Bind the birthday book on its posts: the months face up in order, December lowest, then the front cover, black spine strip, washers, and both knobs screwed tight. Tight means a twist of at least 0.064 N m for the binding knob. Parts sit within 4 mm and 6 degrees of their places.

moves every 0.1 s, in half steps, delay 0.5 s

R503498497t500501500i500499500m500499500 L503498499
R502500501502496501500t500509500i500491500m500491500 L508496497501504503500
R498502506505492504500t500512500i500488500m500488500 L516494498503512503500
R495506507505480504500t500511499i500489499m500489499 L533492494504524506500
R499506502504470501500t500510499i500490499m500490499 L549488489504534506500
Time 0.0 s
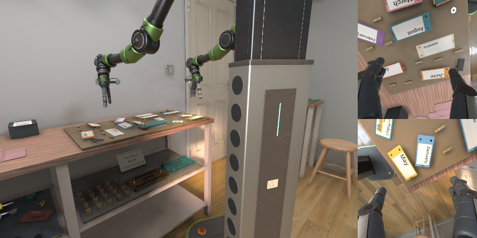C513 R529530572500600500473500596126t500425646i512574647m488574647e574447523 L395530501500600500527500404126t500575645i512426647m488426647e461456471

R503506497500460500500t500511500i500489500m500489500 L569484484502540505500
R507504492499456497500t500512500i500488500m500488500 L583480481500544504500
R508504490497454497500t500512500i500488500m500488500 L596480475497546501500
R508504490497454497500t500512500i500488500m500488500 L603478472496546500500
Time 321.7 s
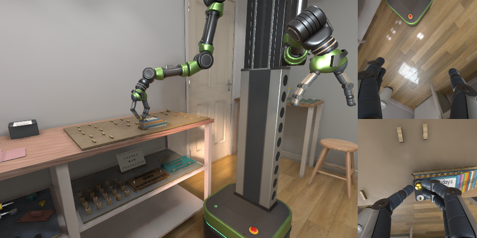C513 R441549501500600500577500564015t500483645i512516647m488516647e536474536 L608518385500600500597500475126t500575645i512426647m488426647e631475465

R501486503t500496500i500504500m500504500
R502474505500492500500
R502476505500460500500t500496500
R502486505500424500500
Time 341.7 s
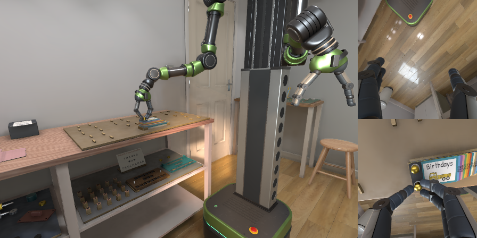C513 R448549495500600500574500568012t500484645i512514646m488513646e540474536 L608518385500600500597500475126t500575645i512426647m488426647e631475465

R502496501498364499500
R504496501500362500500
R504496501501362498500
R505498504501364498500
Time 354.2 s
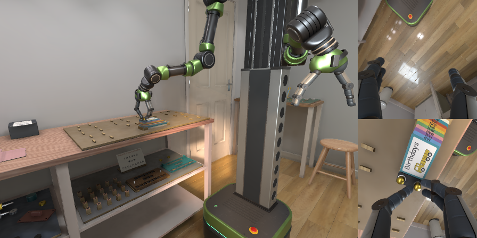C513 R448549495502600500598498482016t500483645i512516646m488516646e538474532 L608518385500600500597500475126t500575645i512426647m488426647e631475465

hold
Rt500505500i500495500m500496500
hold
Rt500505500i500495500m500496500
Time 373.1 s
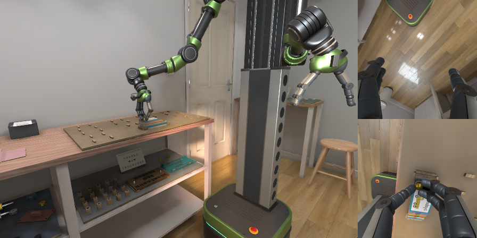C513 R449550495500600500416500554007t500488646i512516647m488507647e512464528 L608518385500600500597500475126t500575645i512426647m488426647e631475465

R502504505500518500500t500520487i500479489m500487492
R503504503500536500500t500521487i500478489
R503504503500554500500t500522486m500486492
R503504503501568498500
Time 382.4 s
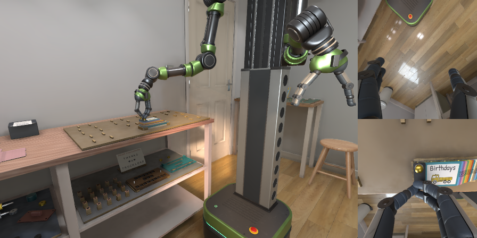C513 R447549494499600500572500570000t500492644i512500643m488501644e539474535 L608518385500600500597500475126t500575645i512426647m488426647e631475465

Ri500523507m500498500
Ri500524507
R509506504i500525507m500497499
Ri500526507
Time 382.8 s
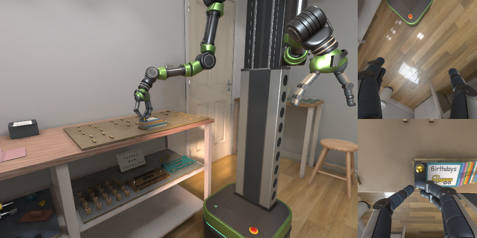C513 R447549494500600499570501572009t500484645i512504642m488516647e539474536 L608518385500600500597500475126t500575645i512426647m488426647e631475465

Ri500521506
Ri500495499
Ri500486497
Ri500486497
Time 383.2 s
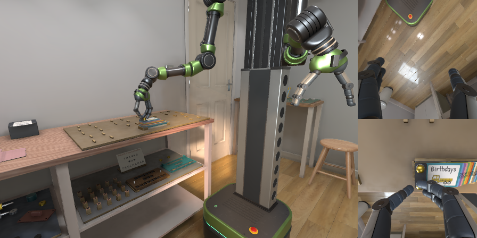C513 R447549494499600500569501572012t500484645i512509643m488516647e539474536 L608518385500600500597500475126t500575645i512426647m488426647e631475465

hold
hold
hold
R502496501500484500500
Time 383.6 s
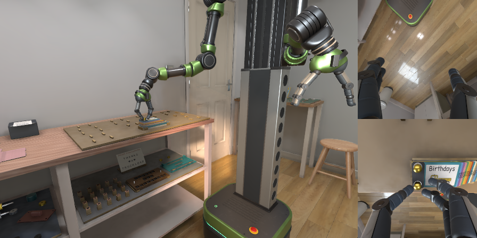C513 R448550494500600500570500572022t500484645i512529649m488515646e540474536 L608518385500600500597500475126t500575645i512426647m488426647e631475465

R500496500499466502500
R500496500499436502500
R502498501500414500500
R504498501500398500500
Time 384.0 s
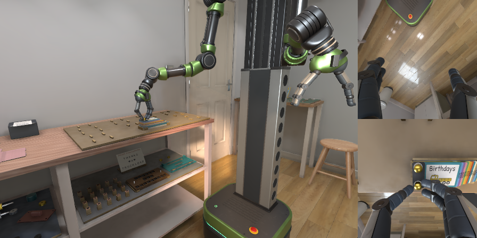C513 R448550494500600500570500572015t500484645i512516647m488515646e540474536 L608518385500600500597500475126t500575645i512426647m488426647e631475465

R504498501500392500500
R504498501498390499500
R501498503498390499500
R501498503498390499500
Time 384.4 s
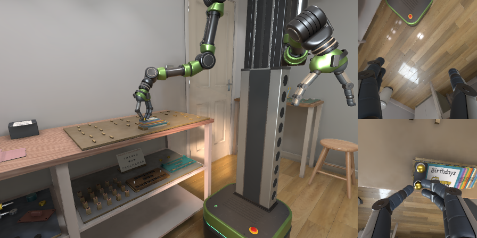C513 R448549494500600500550500587015t500484645i512516646m488515646e536474535 L608518385500600500597500475126t500575645i512426647m488426647e631475465

R503498503500392500500
R503500503500410500500
R503504503500434500500
R504504501501462498500
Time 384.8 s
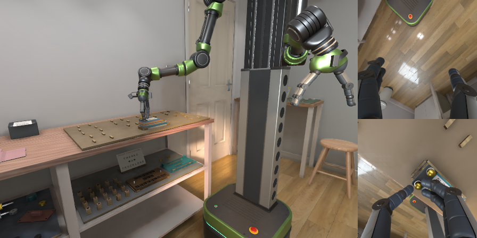C513 R449549494500600500488500599015t500484645i512516646m488515646e526471533 L608518385500600500597500475126t500575645i512426647m488426647e631475465

hold
hold
Rt500504500i500496500m500496500
Ri500495500
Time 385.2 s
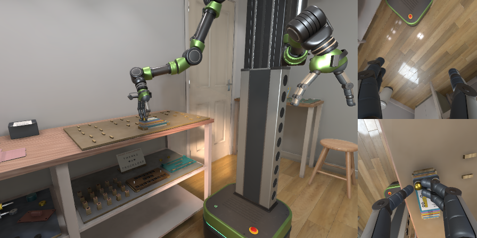C513 R449550495499600500434500575015t500484645i512516646m488515646e516467530 L607518385500600500597500475126t500575645i512426647m488426647e631475465

Rt500505500i500498500m500495500
Rt500505500i500501500m500495500
Rt500499500m500495500
Rt500499500m500495500
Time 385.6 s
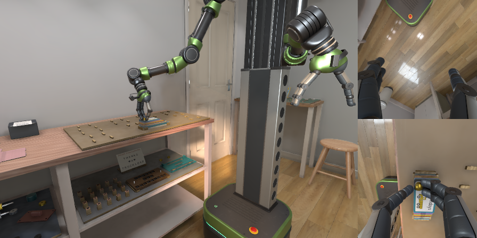C513 R449550495500600500426500567015t500484645i512516646m488515646e514466529 L608518385500600500597500475126t500575645i512426647m488426647e631475465

Rm500494500
Rt500514494i500489496m500491496
Rt500524488i500482492m500485491
Rt500521489m500487492
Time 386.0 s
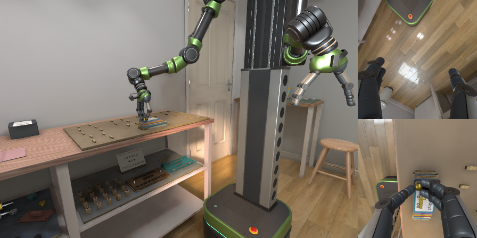C513 R449550495500600500426500567008t500488646i512515647m488511647e514466529 L608518385500600500597500475126t500575645i512426647m488426647e631475465

Rt500521489i500479491
Rt500522487i500475488m500493497
Rt500519490i500477490m500496499
Rt500520489i500476489m500495498
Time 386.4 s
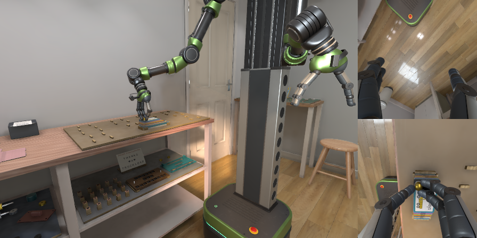C513 R449550495500600500426500567005t500488645i512514647m488506647e514466529 L608518385500600500597500475126t500575645i512426647m488426647e631475465

Rt500523486i500473487m500492496
Rt500526484i500471485m500490495
R499500502500502500500t500527483i500470484m500489494
R502500501500510500500t500526484m500485491
R502502501500522500500t500521488i500474487m500486492
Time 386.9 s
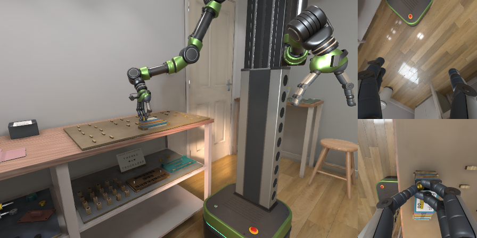C513 R449550495500600500426500567000t500493643i512515647m488499643e514466529 L608518385500600500597500475126t500575645i512426647m488426647e631475465

R503502499500540500500t500517491i500477488m500489493
R503502499500554500500t500513494i500480491m500491495
R503502499500562500500t500509496i500483492m500493496
R503504499500566500500t500505498i500486494m500496497
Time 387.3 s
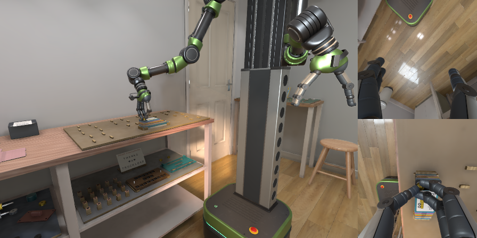C513 R449550494500600500427500568000t500496642i512513646m488499643e514466529 L608519385500600500597500475126t500575645i512426647m488426647e631475465

R503504499498566499500t500502500i500490496m500498499
R501504498498566499500t500498502i500494497m500501500
R503504499498556499500
R503504499500544500500i500494498m500503501
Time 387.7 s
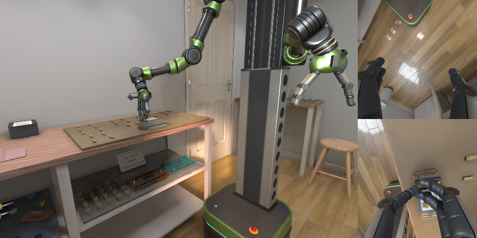C513 R449550494500600500448500586000t500495642i512512646m488500643e519468531 L608518385500600500597500475126t500575645i512426647m488426647e631475465

R503506499500526500500t500502499i500497499
Rt500501500i500498500
R504506501
hold
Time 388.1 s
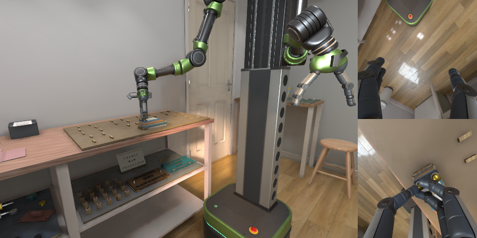C513 R448549494500600500483500599000t500494644i512512645m488501643e526471533 L608518385500600500597500475126t500575645i512426647m488426647e631475465

hold
R504504501m500502502
Rt500495501i500501500m500507502
R504502501t500490502i500503501m500512503
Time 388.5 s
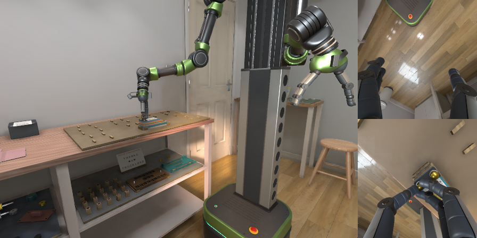C513 R448549493499600500494500600000t500494644i512512646m488503644e528471534 L608518385500600500597500475126t500575645i512426647m488426647e631475465

R502500501t500489502i500504501m500513503
Rt500493501i500504501m500515503
Ri500503501m500516504
R502500505i500502501m500517504
R504500506501502498500m500518504
Ri500501501m500519505
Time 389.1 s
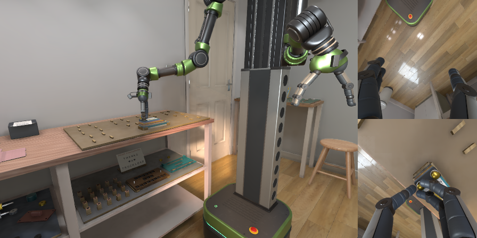C513 R448549493499600500494500600007t500486646i512514646m488505644e528471534 L608519385500600500597500475126t500575645i512426647m488426647e631475465

Rm500520505
Rm500521505
Rm500522505
Ri500499500m500513503
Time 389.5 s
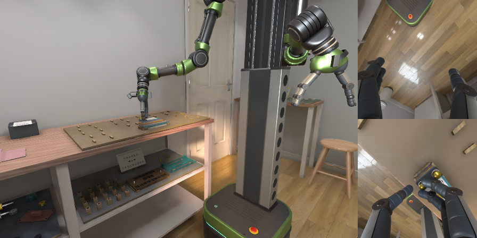C513 R448549493499600500494500600013t500483646i512517646m488509644e528471534 L608519385500600500597500475126t500575645i512426647m488426647e631475465

Rm500494499
R500500500m500488498
R500498500t500497500i500502500m500492498
R501494503
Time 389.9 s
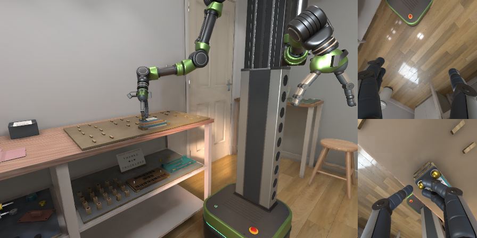C513 R448549493500600500495500600020t500483646i512518647m488522648e528471534 L608519385500600500597500475126t500575645i512426647m488426647e631475465

R503480503t500492500i500508500m500505500
R503460503t500488500i500512500m500511500
R507432505
R514404508
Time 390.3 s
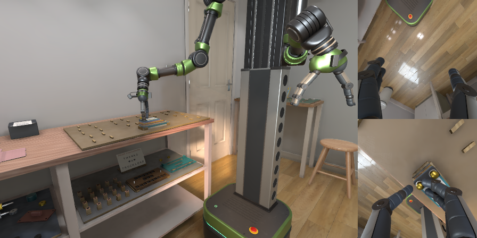C513 R448549494500600500495500600020t500482646i512518647m488520647e528471534 L607518385500600500597500475126t500575645i512426647m488426647e631475465

R529390514
R544388519
R555406524
R553430523
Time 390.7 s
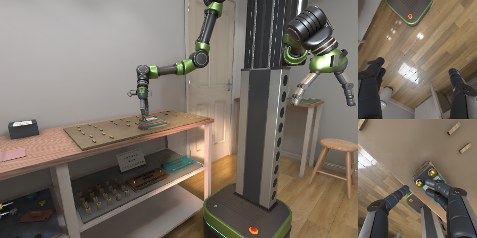C513 R448545494500600500495500600037t500472646i512526647m488526647e529472534 L608518385500600500597500475126t500575645i512426647m488426647e631475465

R540458518
R522478511
R509492506
hold
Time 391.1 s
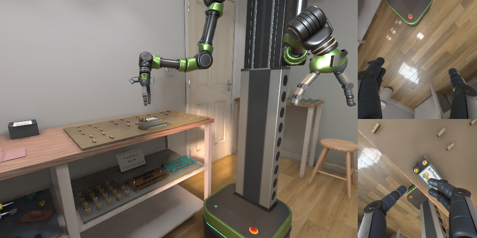C513 R454525497499600500495500600044t500469646i512530647m488530647e537474537 L608518385500600500597500475126t500575645i512426647m488426647e631475465

hold
hold
hold
hold
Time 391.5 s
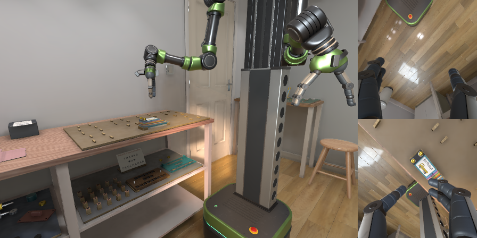C513 R459520499499600500495500600045t500469646i512530647m488530647e542475538 L608518385500600500597500475126t500575645i512426647m488426647e631475465

hold
hold
hold
hold
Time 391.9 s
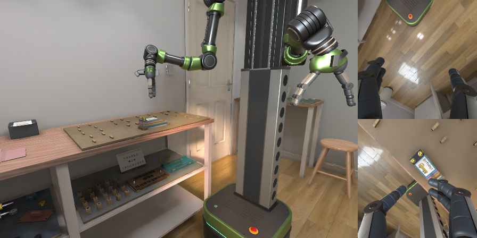C513 R459520499500600500495500600045t500469646i512530647m488530647e542475538 L608518385500600500597500475126t500575645i512426647m488426647e631475465

hold
hold
hold
hold
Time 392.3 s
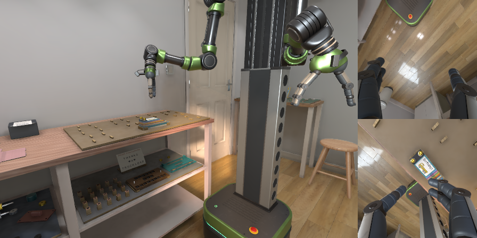C513 R459520499500600500495500600045t500469646i512530647m488530647e542475538 L608518385500600500597500475126t500575645i512426647m488426647e631475465

hold
hold
hold
hold
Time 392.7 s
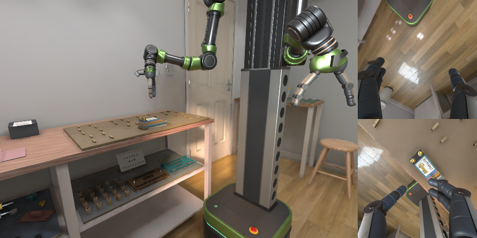C513 R459520499500600500495500600045t500469646i512530647m488530647e542475538 L608518385500600500597500475126t500575645i512426647m488426647e631475465

done
